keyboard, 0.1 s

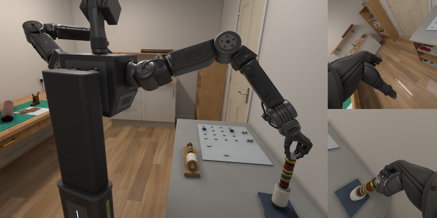R 481 373 601, 0 100 1, 99 0 12, 18, tips 11 24 104, 21 55 105, 4 53 104, -8 34 51, -17 33 46. L -356 113 1258, 0 100 0, -38 0 -92, 81, tips 13 10 103, 18 -89 104, 3 -89 105, -11 -90 102, -24 -88 86. Base. Camera 626, 1 31 95, 100 -2 0

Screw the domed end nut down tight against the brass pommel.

R> s1 e12 x15 thumb 0 -3 1 index 0 1 1 middle 0 1 0 ring 0 0 -1
